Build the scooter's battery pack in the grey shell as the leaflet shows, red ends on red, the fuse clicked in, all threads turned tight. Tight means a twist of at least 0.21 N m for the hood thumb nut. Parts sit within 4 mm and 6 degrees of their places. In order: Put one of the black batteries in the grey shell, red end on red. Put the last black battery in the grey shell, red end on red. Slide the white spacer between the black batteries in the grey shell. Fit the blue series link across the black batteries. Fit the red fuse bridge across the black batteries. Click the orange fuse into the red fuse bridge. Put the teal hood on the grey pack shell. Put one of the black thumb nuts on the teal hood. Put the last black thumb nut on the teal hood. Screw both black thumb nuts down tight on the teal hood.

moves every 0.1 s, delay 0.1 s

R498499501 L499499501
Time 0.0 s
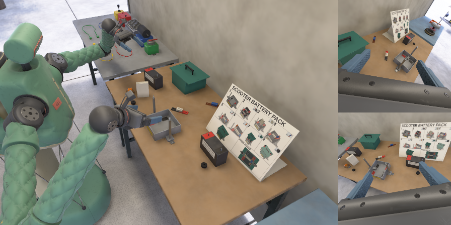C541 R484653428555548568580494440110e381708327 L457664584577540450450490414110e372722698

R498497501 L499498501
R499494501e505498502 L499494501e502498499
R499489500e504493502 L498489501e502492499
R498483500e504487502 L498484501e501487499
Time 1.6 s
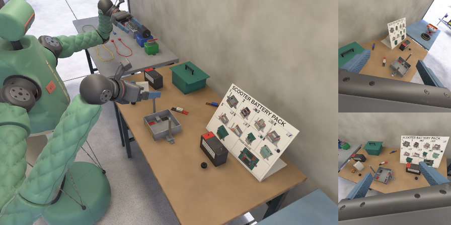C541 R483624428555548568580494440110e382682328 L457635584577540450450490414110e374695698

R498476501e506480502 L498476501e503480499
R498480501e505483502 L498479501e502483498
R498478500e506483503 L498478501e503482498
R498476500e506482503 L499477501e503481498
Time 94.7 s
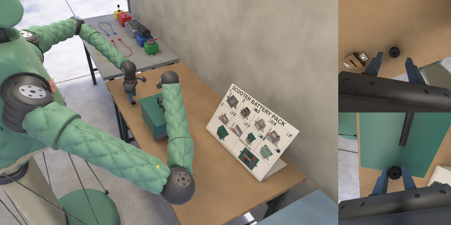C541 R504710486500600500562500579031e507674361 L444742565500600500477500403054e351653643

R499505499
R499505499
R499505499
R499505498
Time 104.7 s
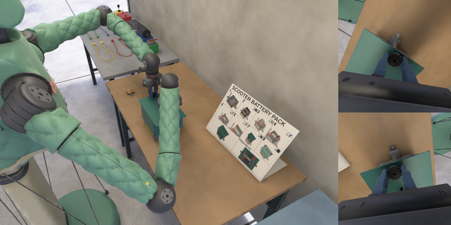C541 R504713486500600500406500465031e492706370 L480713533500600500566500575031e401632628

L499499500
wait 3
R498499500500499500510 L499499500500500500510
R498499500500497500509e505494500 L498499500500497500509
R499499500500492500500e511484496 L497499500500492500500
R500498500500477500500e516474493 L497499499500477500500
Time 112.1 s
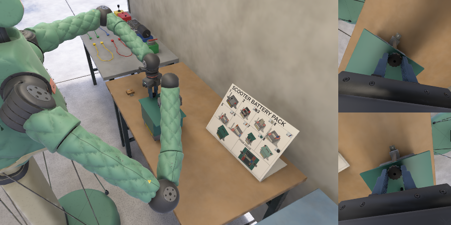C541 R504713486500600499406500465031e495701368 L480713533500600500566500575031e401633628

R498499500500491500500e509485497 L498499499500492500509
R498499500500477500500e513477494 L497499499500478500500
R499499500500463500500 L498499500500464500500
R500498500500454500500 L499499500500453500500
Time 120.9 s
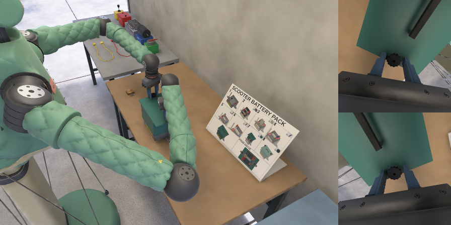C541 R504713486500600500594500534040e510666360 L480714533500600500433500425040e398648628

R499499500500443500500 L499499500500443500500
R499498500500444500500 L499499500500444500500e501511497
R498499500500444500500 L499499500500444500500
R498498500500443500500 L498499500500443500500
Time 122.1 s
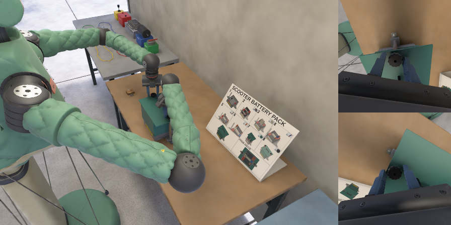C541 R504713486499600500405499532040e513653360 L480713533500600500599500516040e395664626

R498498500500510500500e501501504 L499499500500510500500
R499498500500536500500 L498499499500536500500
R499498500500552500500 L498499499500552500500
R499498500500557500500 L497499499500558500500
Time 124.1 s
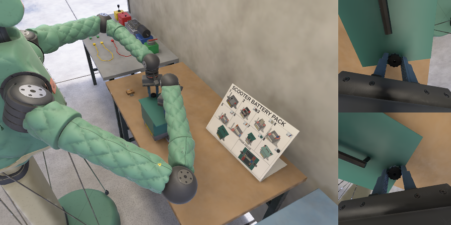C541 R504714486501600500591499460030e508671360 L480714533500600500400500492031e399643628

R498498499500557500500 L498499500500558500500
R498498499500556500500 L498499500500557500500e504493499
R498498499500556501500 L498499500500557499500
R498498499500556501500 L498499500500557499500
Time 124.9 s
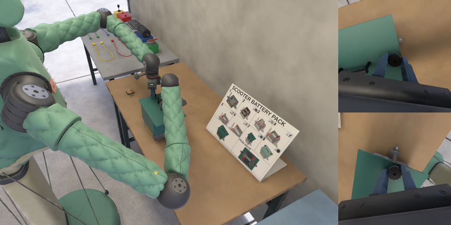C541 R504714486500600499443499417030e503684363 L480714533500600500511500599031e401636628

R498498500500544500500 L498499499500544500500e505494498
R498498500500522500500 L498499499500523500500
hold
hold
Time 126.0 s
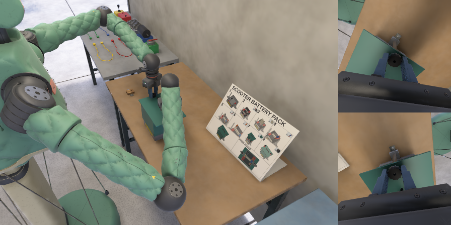C541 R504714486500600499406499465030e501691364 L480714533500600500567500575031e401633628

R498498500501491500500 L498499499500490500500
R498498500501473500500 L498499499500473500500
R498498500500455500500 L498498499500455500500
R499499500500446500500 L498499500500446500500e501508499
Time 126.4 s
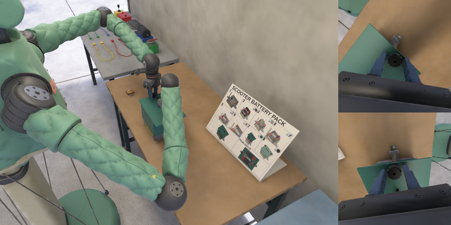C541 R503714486500600500419500441040e501689364 L480714533500600500543500590041e401634628

R500499500500444500500 L499499500500444500500
R500499500500444500500 L500499500500444500500
R499498500500443500500 L499499500500443500500
R499498500500444500500 L498499500500444500500
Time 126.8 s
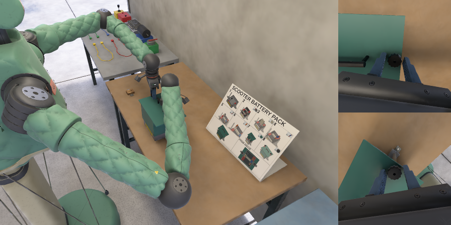C541 R504714486500600499488499401040e505682362 L480714533500600500464500593041e401637628

R499498500500445500500 L498498500500444499500e499510499
R499498500500443500500 L499498500500443499500
R498499500500443500500 L499499500500443500500
R498499500501443500500 L498500499500443500500e502510498
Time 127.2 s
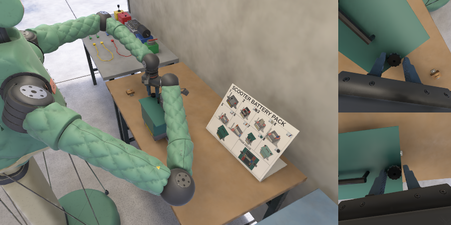C541 R504714486501600499564499423040e507675361 L480713533501600500408501538041e399641629

R499498500501443500500 L499499500500443500500
R500498500500443500500 L499498500500443500500
R499498500500443500500 L499498500500442500500
R498498500500444500500e505486502 L499499500500444500500
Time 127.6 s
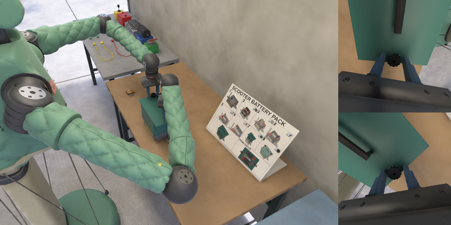C541 R504714486501600500600499495040e509670360 L480713533500600500410500457041e399645628

R498499500500444500500 L499499500500445500500
R499498500500443500500 L498499500500444500500e501511497
R499499500500444500500 L498499500501443500500
R499498501500443500500 L499498500501442500500
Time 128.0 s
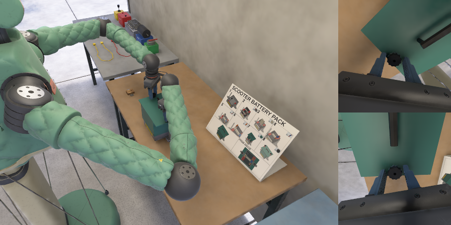C541 R504714486500600501572500569040e510665360 L480714533500600500469500405041e398649628

R498499500500443500500 L499499500500443500500e501511497
R498498500500444500500 L499499500500444499500
R498498500500444500500 L499498500500444499500
R499499500500444500500 L498499500500445500500
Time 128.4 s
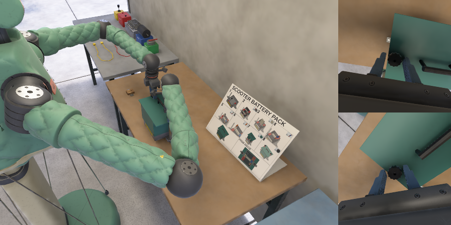C541 R504714486500600501508499600040e512660360 L480713533500600500540500408041e397653628

R499498500500444500500 L498499500500444500500
R499499500500444500500 L499499499500444500500e501512496
R499498500500443500500 L499499499500443500500
R499498500500444500500 L499499500500444500500
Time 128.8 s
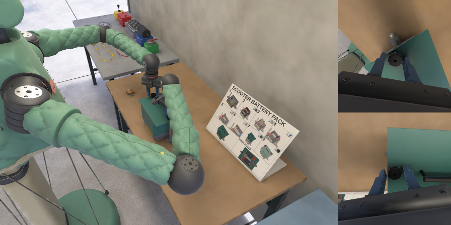C541 R504714486499600500433499574040e513656360 L480714533500600500594500467041e396659627

R498499500500447500480e504491505 L498500500500447500479
R498498500500469500500 L499499500500469500500
R499498500500496500500 L499498500500496500500
R498498500500524500500 L497498499500524500500e504492500
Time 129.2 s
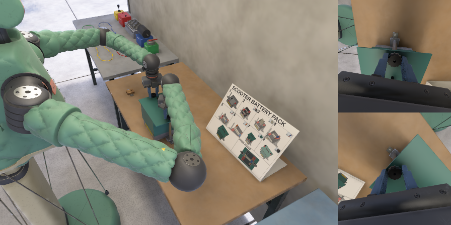C541 R504714486499600500401499516030e514652360 L480714533500600500594500533030e395664626

R499499500500543500500 L497498499500544501500
R499499500500553500500 L497498500500554501500
R499499500500556500500 L497498500500557500500
R499499500500554500500 L497498500500556500500e504489501
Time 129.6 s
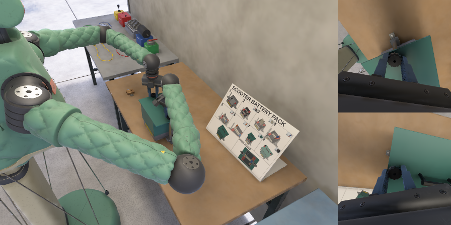C541 R504714486499600500422499563030e513655360 L480714533500600500598500482030e396660627

R499499500500555500500 L497498500500557500500
R499499500500555500500 L498498500500557500500
R499499500500554500500 L498498500500556500500e505488500
R499499500500556500500 L498498500500558500500
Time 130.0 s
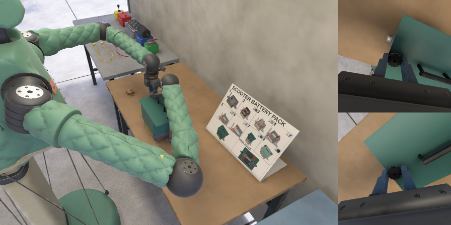C541 R504714486500600501499499600030e512659360 L480714533500600500547500412030e397655627

R499499500500555500500 L498498500500556500500
R499499500500554500500e499509505 L498498500500556500500
R499499500500555500500 L498498500500557500500
R499499499500555500500 L498498499500557500500e505487500
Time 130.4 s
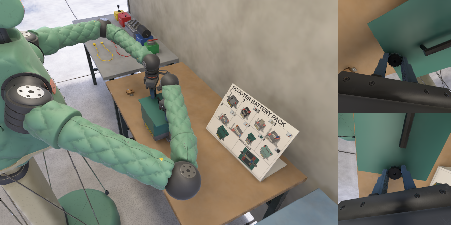C541 R504714486500600501563499577030e511664360 L480714533500600500480500402030e398650628

R499499499500555500500 L498498499500557500500
R499499499500555501500 L498498499500557500500
R499499499500555501500 L498498499500557500500
R499499499500556500500 L498498499500557500500
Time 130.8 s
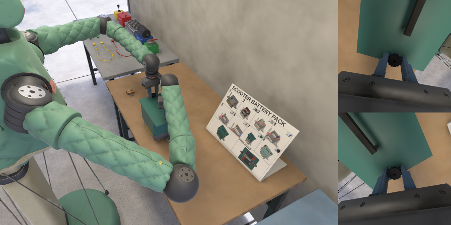C541 R504714486501600500600499499030e509668360 L480714533500600500410500456030e399646628

R499499499500554500500 L498498499500556500500e504492499
R499499499500555501500 L497498499500557500500
R499499499500552501500 L497498499500554500500
R499499499500543500500 L497498499500545500500
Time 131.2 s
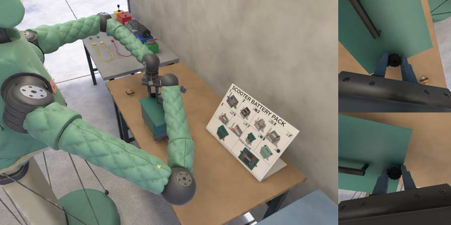C541 R504714486501600500569499428030e507674361 L480714533500600500406500534030e399642628

R498499499500532500500 L497498499500532500500e503496499
R498499499500527500500 L497498499500527500500
R498499499500525500500 L497498499500526500500
R498499499500524500500 L497498499500526500500
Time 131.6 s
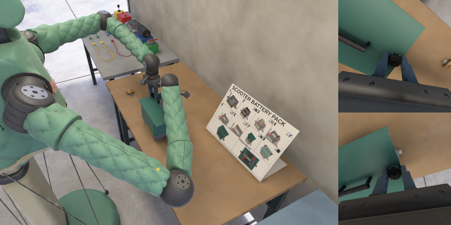C541 R504714486501600499529499404030e506678361 L480714533500600500432500573030e400640628

R498499499500524500500e499505504 L497498499500525500500
R498499499500519500500 L497498499500520500500
R498499499500513500500 L497498499500513500500
R498499499500510500500 L497498499500510500500
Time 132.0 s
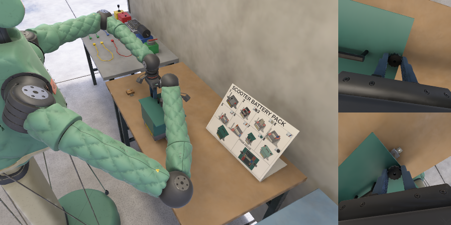C541 R504714486500600500500500400030e505680362 L480714533500600500456500590030e400638628

R499498500500498500500 L498499500500498500500
hold
hold
hold
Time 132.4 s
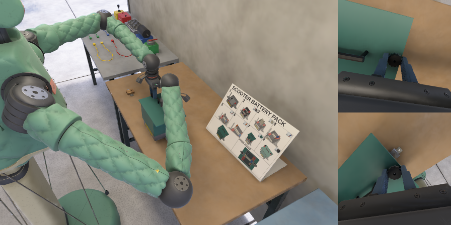C541 R504714486500600500499500400030e505680362 L480714533500600500456500590030e400639628

hold
R498498500500505500500 L498499500500506500500
R498498500500511500500 L498499500500512500500
R498498500500514500500 L498499500500515500500
R498498500500513500500 L498499500500513500500
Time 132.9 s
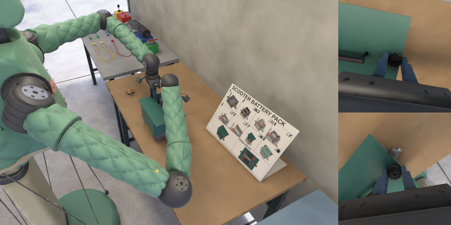C541 R504714486500600500493500400030e505680362 L480714533500600500463500593030e400638628

R498498500500509500500 L498498500500508500500
L498498500500504500500
hold
hold
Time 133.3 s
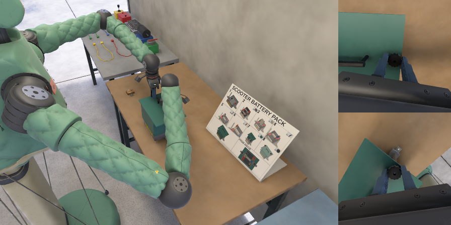C541 R504714486500600500482500402030e505682362 L480714533500600500473500596030e400638628

R499498500500501500518 L498498500500501500518
hold
hold
hold
L499499500
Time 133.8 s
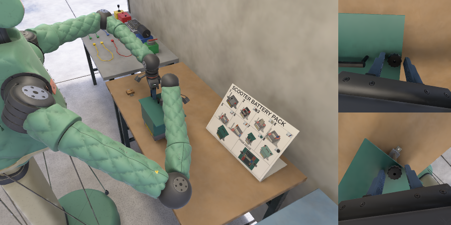C541 R504714486500600500481500402048e505681362 L480714533500600500474500597048e400638628

hold
R499495500e504494504 L500495500
R498487500e509482503 L499487500
R498477499501500499500e510477502 L498477500500500499500
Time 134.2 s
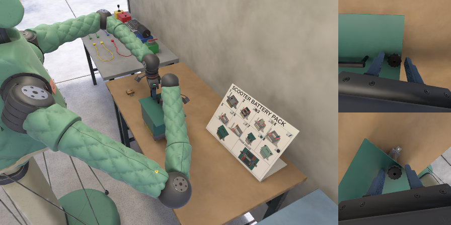C541 R504714486500600500481500402048e505681362 L480714533500600500474500597048e400638628

R498468499502500499500e508480500 L497468500499500498500
R497462495505500499500 L493462502498500495500
R496459488509500498500 L487460505496500492500
R495463478511500498500 L479463509495500489500
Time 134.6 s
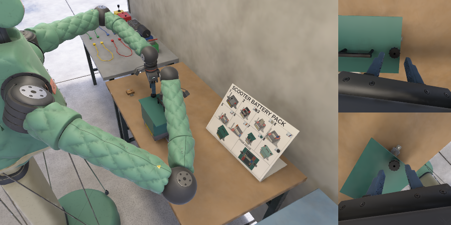C541 R503702485501600503481503402048e508672360 L480702533504600498475502597048e397632630

R492470470512500498500 L471470513495500488500
R491478466511500498500 L467479514495500490500e449496519
R492484467510500498500e479487452 L468485514496500491500
R495490473508500499500e480489460 L474489512497500493500
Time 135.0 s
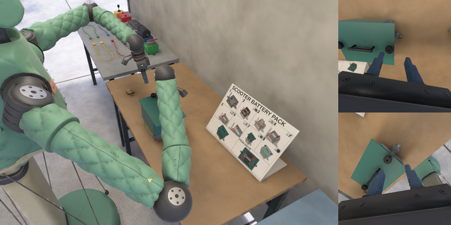C541 R501689474505598519481520404048e502666341 L469689538519598491476513596048e377629639

R497493481506500499500 L482492508498500495500
R498497488 L489497505498500497500
R499497495501500500500 L495498503
hold
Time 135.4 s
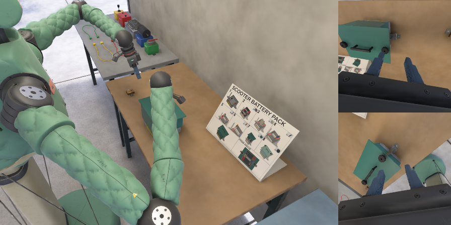C541 R499686465507596528482529406048e494662327 L461686542527595488477519596048e363628643

hold
hold
hold
hold
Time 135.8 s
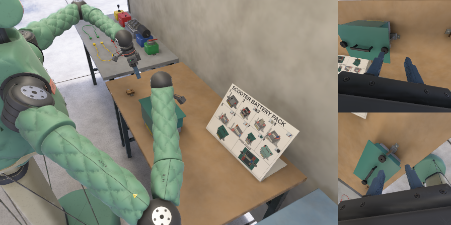C541 R499686465506596528482529406048e494661326 L461686542527595487477519595048e362628643

R497498500 L498498500
hold
hold
hold
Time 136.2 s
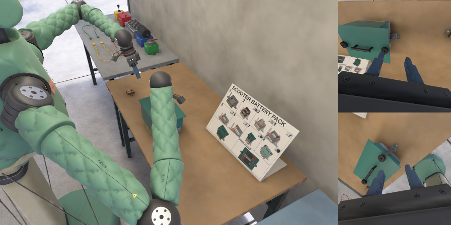C541 R499686465507596528482529406048e494661326 L460686542527595487477519595048e362628643

hold
hold
hold
hold
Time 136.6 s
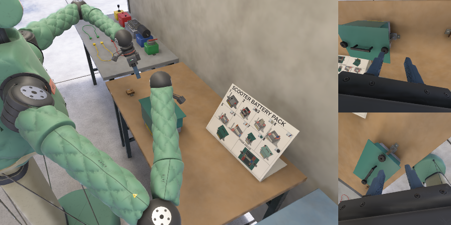C541 R499686465506596528482529406048e494661326 L460686542527595487477519595048e362628643

hold
hold
hold
hold
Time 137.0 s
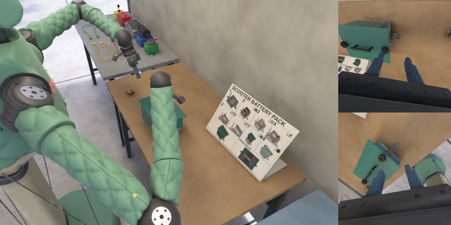C541 R499686465506596528482529406048e494661326 L460686542527595487477519595048e362628643

done
